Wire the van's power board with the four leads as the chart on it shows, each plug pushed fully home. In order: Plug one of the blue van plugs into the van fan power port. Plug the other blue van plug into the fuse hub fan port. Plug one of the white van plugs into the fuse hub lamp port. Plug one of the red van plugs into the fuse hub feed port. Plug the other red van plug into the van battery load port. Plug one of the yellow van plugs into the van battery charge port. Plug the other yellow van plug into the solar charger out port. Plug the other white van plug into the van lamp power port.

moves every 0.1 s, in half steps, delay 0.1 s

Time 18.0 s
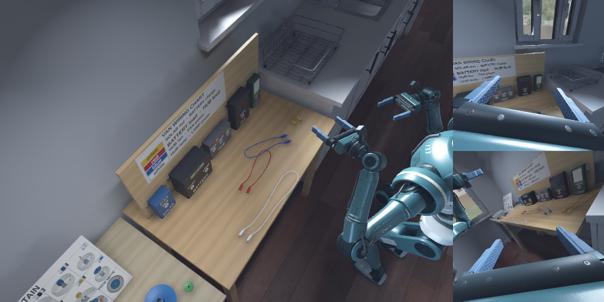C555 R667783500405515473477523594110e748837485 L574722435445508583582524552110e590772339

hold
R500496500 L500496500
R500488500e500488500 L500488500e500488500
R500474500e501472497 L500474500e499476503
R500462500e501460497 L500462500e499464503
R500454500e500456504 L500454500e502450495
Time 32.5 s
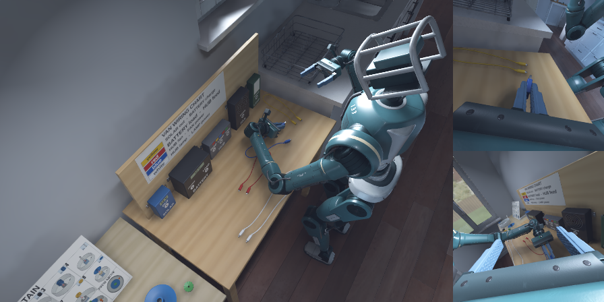C555 R575743516414515452456523587110e657798520 L550805504574545550558496419009e536781406

L487482507512490469500
L487488507512488469500
L487490507512488469500
L486490508512488469500
L486486508511486470500
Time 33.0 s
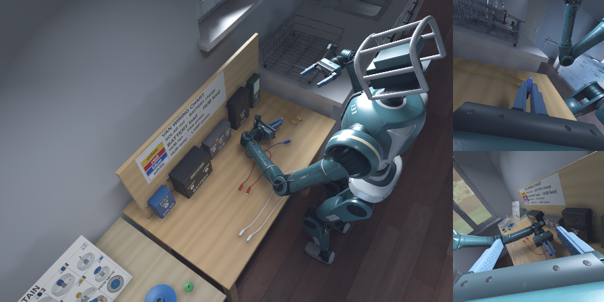C555 R575743516414515452456523587110e657798520 L547801506577516561563487424009e541785407

L484480509508484470500
L483474507507484468500
L483466507507484468500
L483462507505484469500
L481460508505482469500
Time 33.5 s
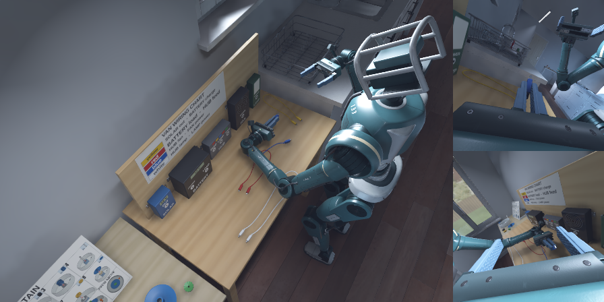C555 R575743516414515452456523587110e657798520 L542794509568490572568473432009e546789407

L480462507502482469500
L480466507501482470500
L480470507501482470500
L480476507498482470500
L480478507498480470500
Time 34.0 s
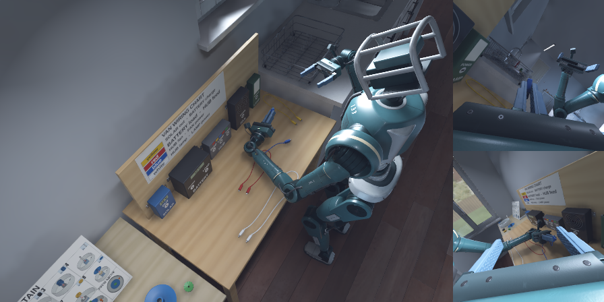C555 R575743516414515452456523587110e657798520 L537785511550472582568454443009e552793404

L480484507495480469500
L479490505493482470500e530514491
L479496505493484470500
L477500506492482469500
L480504507491482470500
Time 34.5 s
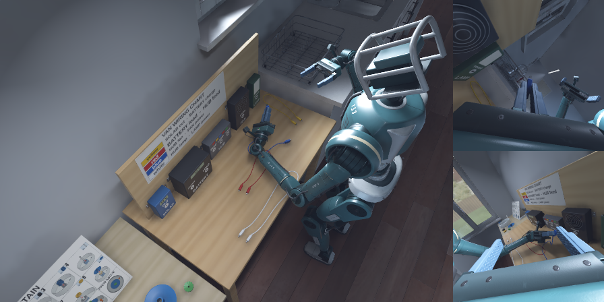C555 R575743516414515452456523587110e657798520 L531781512527466590560433457009e559797401

L480508507489484471500
L480514507489486471500
L479518505488486469500
L481522504486486471500
L481524504485488472500
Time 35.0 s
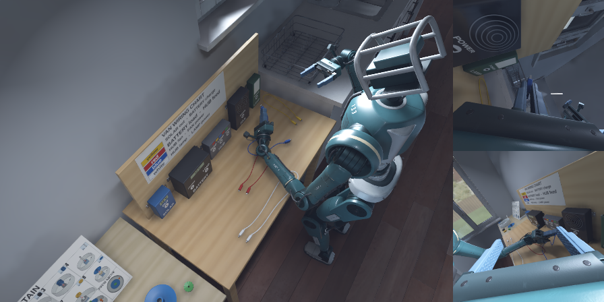C555 R575743516414515452456523587110e657798520 L526785514504472596543414473009e563799398

L481530504485488469500
L481532504485490469500
L484536504483490470500
L482538506483492470500
L480544507485494472500
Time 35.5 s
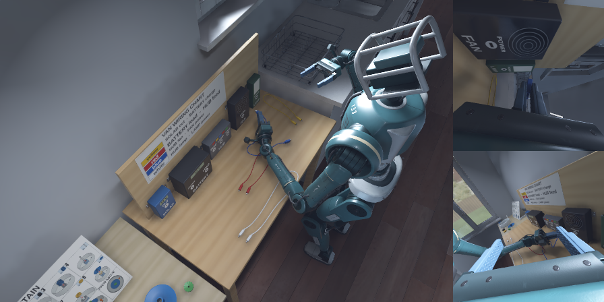C555 R575743516414515452456523587110e657798520 L521793515489488599519402490009e560797393

L479546508487494475500
L474548512488496479500
L470546517490498483500
L462540522
L463534527498498497500
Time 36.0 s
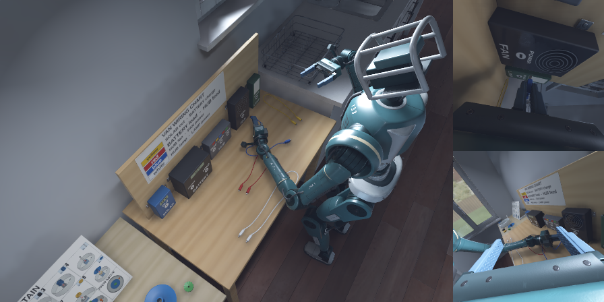C555 R575743516414515452456523587110e657798520 L514806519484501599499400501009e553794395

L476520518
hold
hold
L500500500
hold
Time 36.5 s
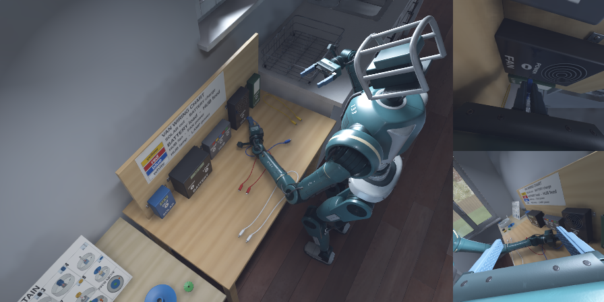C555 R575743516414515452456523587110e657798520 L509809522483502599499400502009e553794402

hold
hold
L489512515
L481522528500502497500
L484516526
L489506513
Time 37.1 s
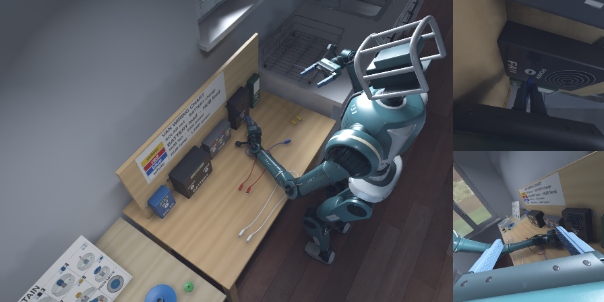C555 R575743516414515452456524587110e657798520 L507812526485502599498400501009e553794407

L490500507
L490500507
L489500508
L484500512
L479500515
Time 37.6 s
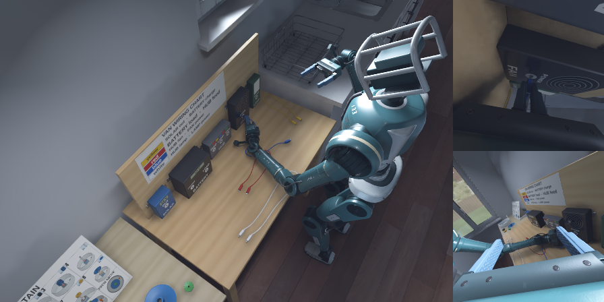C555 R576743515414515452456523587110e657798520 L505812527485501599498400501009e553793411

L480502517
hold
hold
L495502506
L501502502
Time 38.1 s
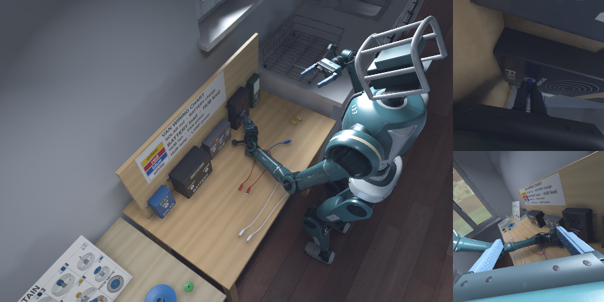C555 R576743515414515452456523587110e657798520 L504812528485501599498400501009e552792413

L503502500
hold
hold
L498500501
L495500504500500500516
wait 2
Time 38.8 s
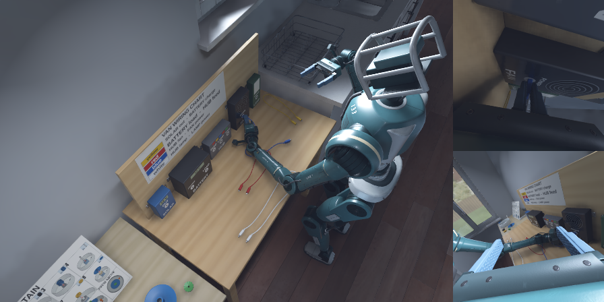C555 R575743515414515452456523587110e657798520 L504812528485502599498400501009e552792413

hold
hold
hold
hold
L501494477
L506484456
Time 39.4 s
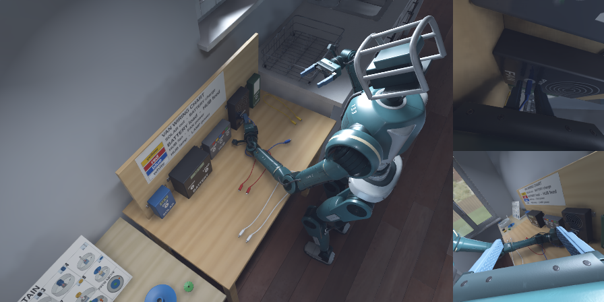C555 R575743516414515452456523587110e657798520 L503812528484502599498400501025e552792413

L515472449500502503500
L524460455500506507507
L531454465501510512500
L533454474501514514500
L531460485501518522500
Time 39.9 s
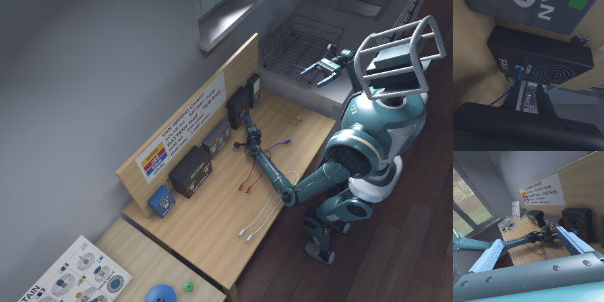C555 R575743516414515452456523587110e657798520 L508804517488501599503400502032e549792396

L524468492502522526500
L520480500502524526500
L515488504501524529500
L511494505501524529500
L510498503501524529500
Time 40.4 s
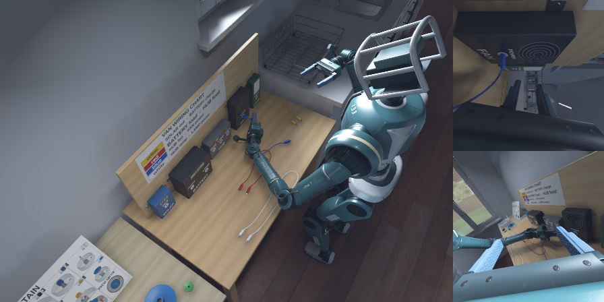C555 R575743516414515452456523587110e657798520 L514796515507500600526403498032e544788393

L510498503500524527500
L508500504500524527500
L510502503501524529500
L510506500501524529500
L510506497500524527500
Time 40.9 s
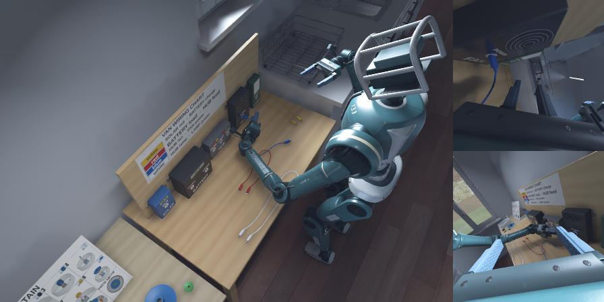C555 R575743516414515452456523587110e657798520 L517796516529504596549413489032e539785399

L510508497500524527500
L512510496500524527500
L513510493501524529500
L513512491501524529500
L512514489500524527500
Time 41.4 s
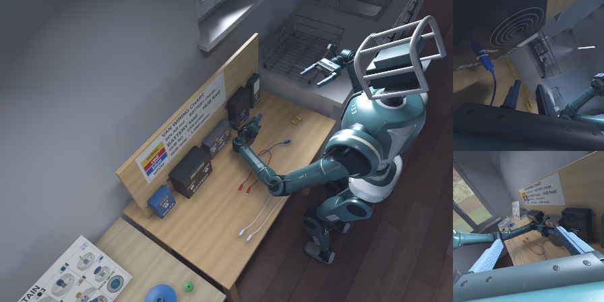C555 R575743516414515452456523587110e657798520 L520799515547513587566429475032e535780405

L512512489500524527500
L512508486501524529500
L516508484501522529500
L518506480501522529500
L524506475498524528500
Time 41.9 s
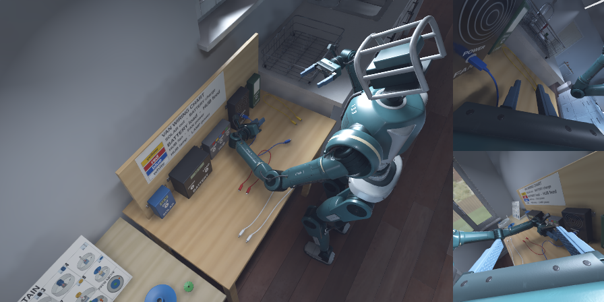C555 R575743516414515452456523587110e657798520 L523801511560527575575448459032e531776407

L525504472498524528500
L526504471501524529500
L527504468501524529500
L528506467500524527500
L527506466500524527500
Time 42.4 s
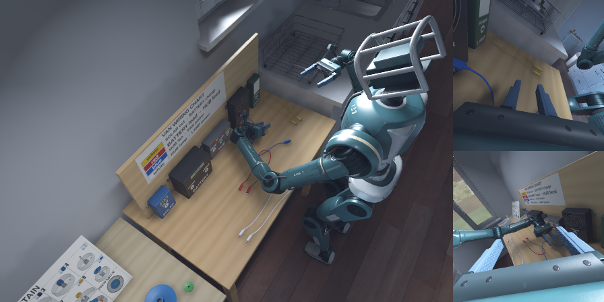C555 R575743516414515452456523587110e657798520 L530803504565544561575469442032e528773403

L529512465501524529500
L529516465501524529500
L529524465500524527500
L529530465500524527500
L529538462500524527500
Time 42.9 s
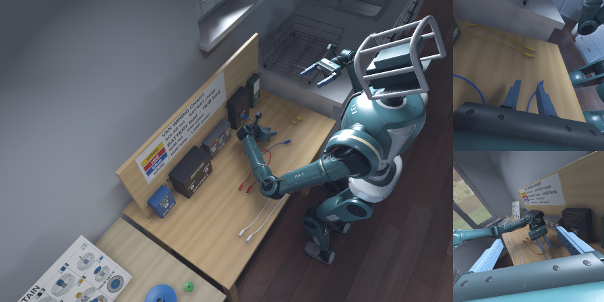C555 R575743516414515452456523587110e657798520 L538807494563561547566489426032e526771397

L526538464502522526500
L515526477500514517500
L507510493499506506500
L500500500
hold
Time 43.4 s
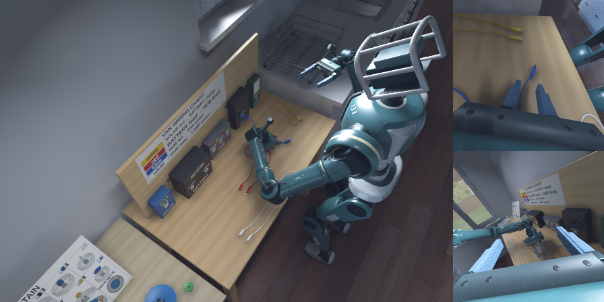C555 R575743516414515452456523587110e657798520 L543814487558572538555500416032e527771392

hold
hold
L523510511
L548522522
L560526526
L555524522
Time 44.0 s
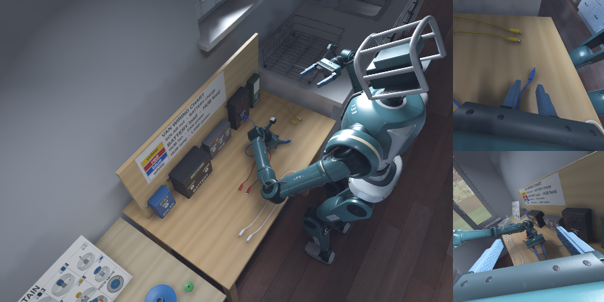C555 R575743516414515452456523587110e657798520 L548816489558572538555500416032e528772394

L537524513
L516522508
L506520505
L505520504
L503516500
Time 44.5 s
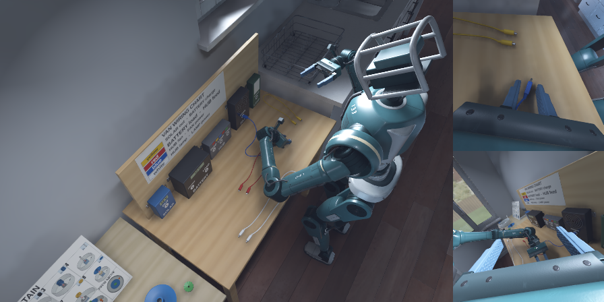C555 R575743516414515452456523587110e657798520 L557822493558572538555500416032e531776397

L500514500
L500512500
L500510500
hold
hold
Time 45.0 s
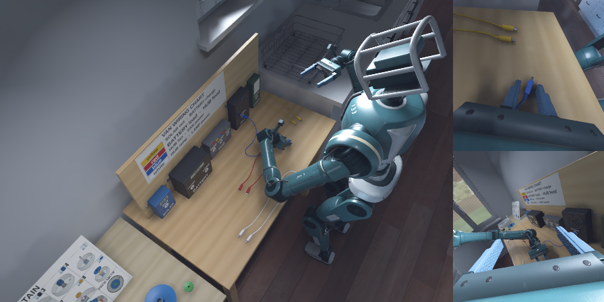C555 R575743515414515452456523587110e657798520 L557826493558572538555500416032e532777398

hold
L500504500
L500502500500500503468
hold
hold
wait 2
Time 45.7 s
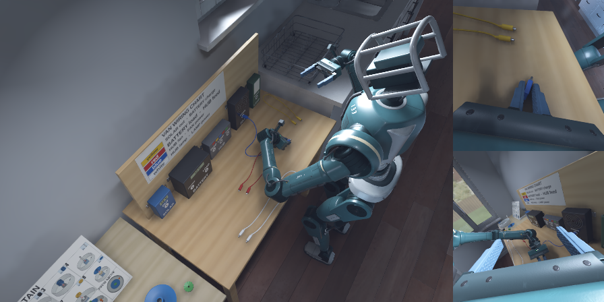C555 R575743516414515452456523587110e657798520 L557826493558572538555500416012e532777398

hold
L500498500500498500500
L497480500500496497500
L493458500501494494500
L487446499501490487500
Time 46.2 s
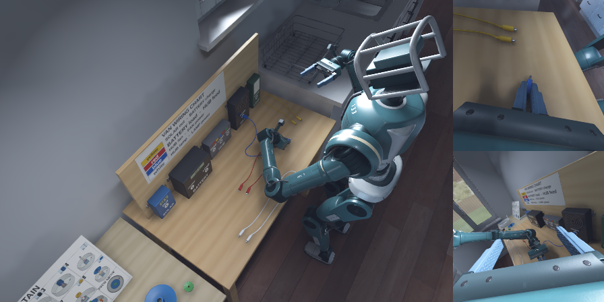C555 R575743516414515452456523587110e657798520 L557824493558572539556500417009e531777397

L484442499499486481500
L479442498500482476500
L476446498501478474500
L474456499500478473500
L474466499500478473500
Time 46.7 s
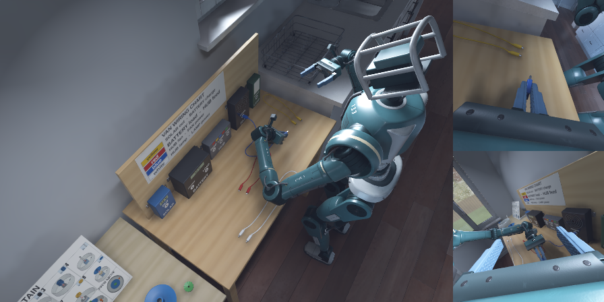C555 R575743516414515452456523587110e657798520 L552809493563561548566489426009e529774392

L473476500499476471500
L472486498500476473500
L472492498500478473500
L472494498500478473500
L472496498500476473500
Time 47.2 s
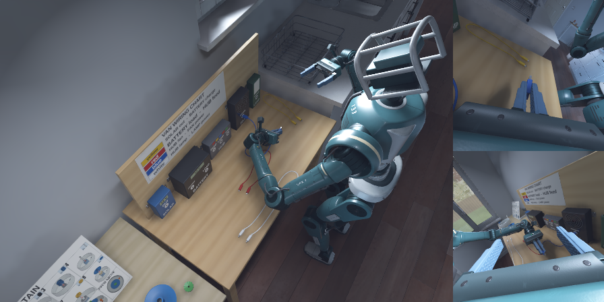C555 R575743516414515452456523587110e657798520 L545803492565545561575470442009e531775387

L472496498500476473500
L472496498500478473500
L470496499500478473500
L469494498500476473500
L469490498500476473500
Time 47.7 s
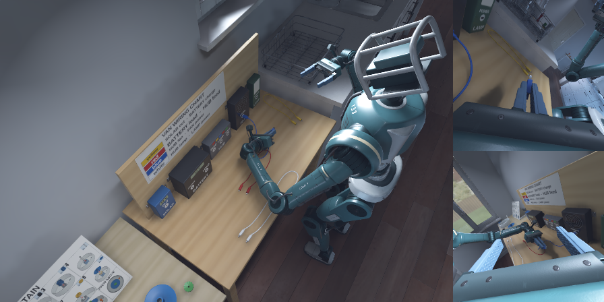C555 R575743516414515452456523587110e657798520 L537802492560528575576450458009e535778383

L469490498500476473500
L469490498500478473500
L469488498500478473500
L469488498500476473500
L469488498500476473500
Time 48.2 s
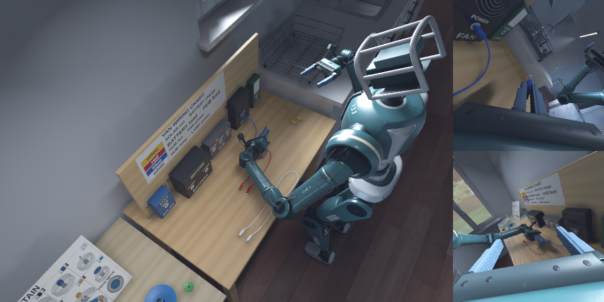C555 R575743516414515452456523587110e657798520 L528799491548515587568431474009e538780379

L468490496500478473500
L468492496500478473500
L468494496500476473500
L468496496500476473500
L468496496500478473500
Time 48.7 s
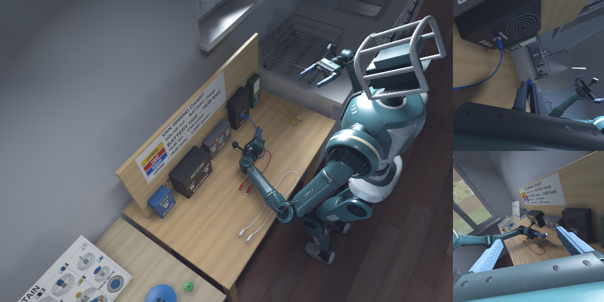C555 R575743516414515452456523587110e657798520 L519796491530505595552415488009e542782375

L468498496500478473500
L466500497500476473500
L466504495500476473500
L466504495500478473500
L466508495500478473500
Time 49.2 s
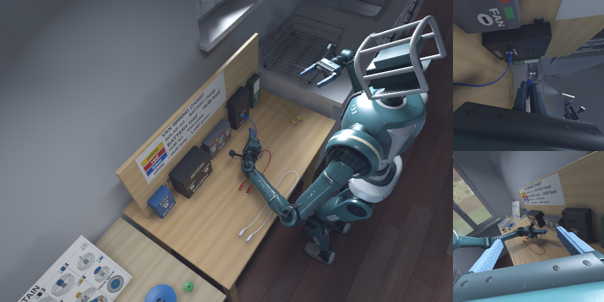C555 R575743516414515452456523587110e657798520 L510796490510500600530405497009e545784372

L466514497500476473500
L466522497498478474500
L464528499498480477500
L462532505499484481500
L461532514499488486500
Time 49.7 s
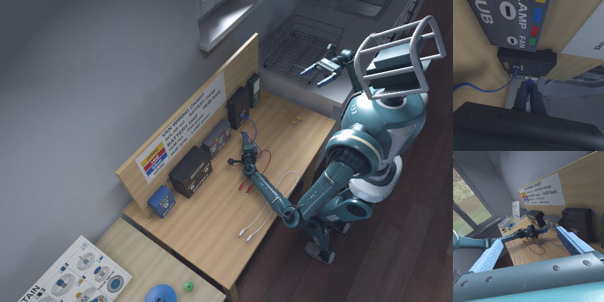C555 R575743516414515452456523587110e657798520 L501801489489501599506400501009e547786372

L456532522500492493500
L459530525
L475518516
L492506506
L500500500500500500500
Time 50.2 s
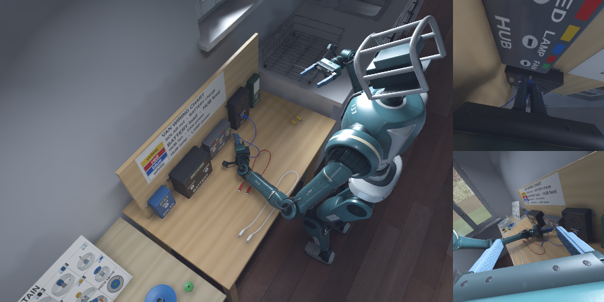C555 R575743516414515452456524587110e657798520 L491808494484501599499400501009e546788383

hold
hold
hold
hold
L484516512499500498500
L471528521500500497500
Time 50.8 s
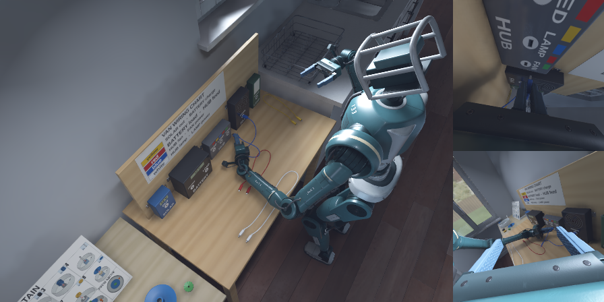C555 R575743516414515452456523587110e657798520 L490809494484501599499400501009e546788383

L474520519
L485508511
L490500507
L490500507
L487500507
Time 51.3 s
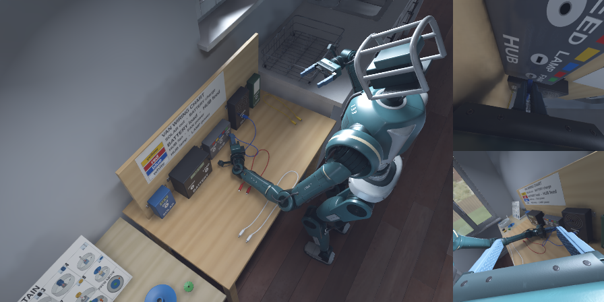C555 R575743516414515452456523587110e657798520 L485812498484501599498400501009e544788392

L486502508
L483502510
L481502511
L483502510
hold
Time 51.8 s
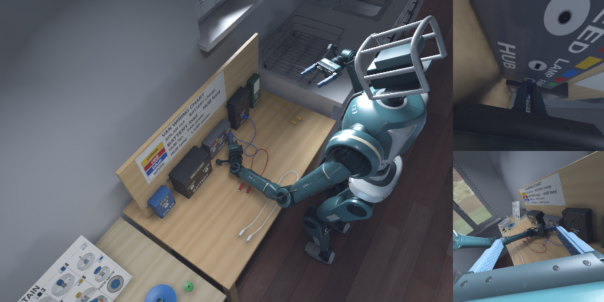C555 R576743515414515452456523587110e657798520 L483812499485501599498400501009e542787395

L496502501
L502502496
L504502495
hold
hold
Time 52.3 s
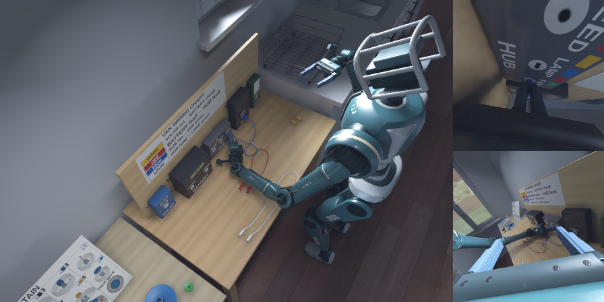C555 R575743516414515452456524587110e657798520 L483812499484501599498400501009e543787394

L500502500
L495502504499502498516
hold
hold
hold
L500498500
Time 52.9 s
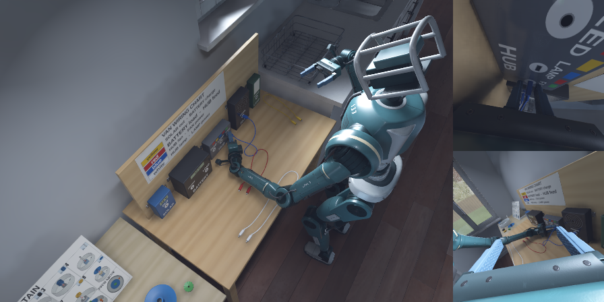C555 R575743516414515452456523587110e657798520 L483812500484502599497400501025e542787395

hold
hold
L502494479
L506484456501498502500
L513474446500496503500
L519462447498494504507
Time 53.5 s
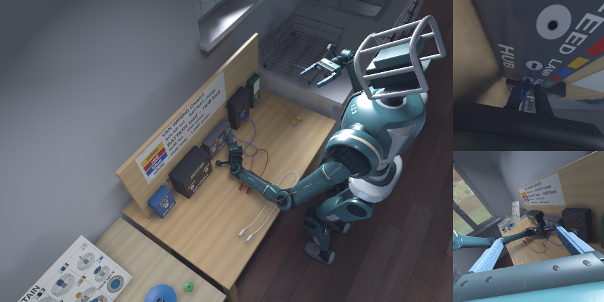C555 R575743516414515452456523587110e657798520 L483811495484502599498400501025e543787390

L517456448496488505500
L515458449496482508500
L510468449494476509500
L503478449491470511500
L500488448489468513500
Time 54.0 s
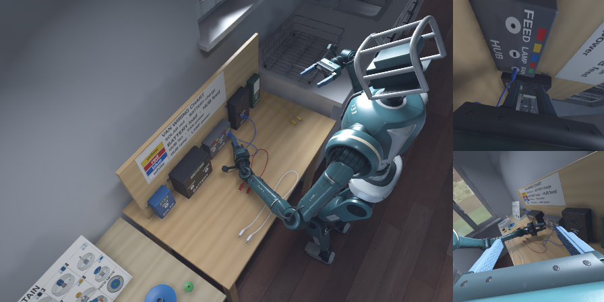C555 R575743516414515452456523587110e657798520 L487801481470505595503400506032e548784369

L499494447488468511500
L499500447487470509500
L502502444485468511500
L503504443484468509500
L503506443482468506500
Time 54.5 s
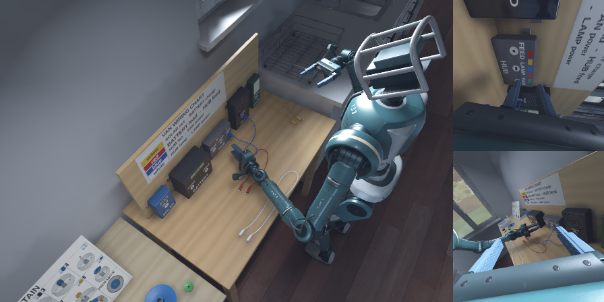C555 R575743516414515452456523587110e657798520 L487800466443511581509402520032e557783357

L501504443482470506500e507480468
L503506443481470504500e505480472
L505506442478470504500e506482478
L505506442477470502500
L505506442477472499500
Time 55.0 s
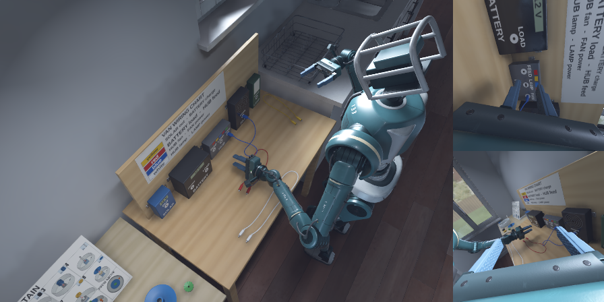C555 R575743516414515452456523587110e657798520 L488801450422521558505408540032e560779349

L505506442476472498500
L506504439476472498500
L507504441475474496500
L507502441475474493500
L508504440475474493500
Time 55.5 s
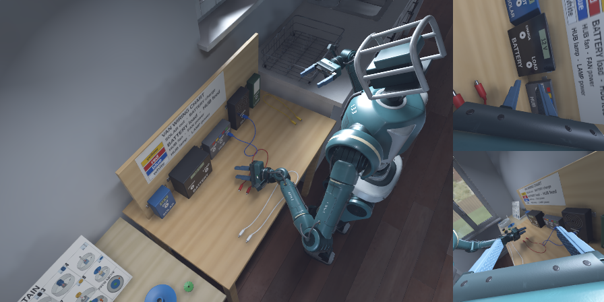C555 R575743516414515452456523587110e657798520 L490802434411533531491420559032e561775346

L509504441474474492500
L509502441473476490500
L509502441473476487500
L509504441475476486500
L511504440475478486500
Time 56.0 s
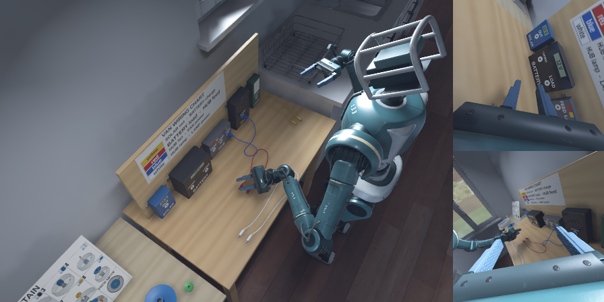C555 R575743516414515452456523587110e657798520 L493803418411545501470438572032e561774345

L512502442474480484500
L512504442474478482500
L511506443477478482500
L512510442476480480500
L513514443475482479500
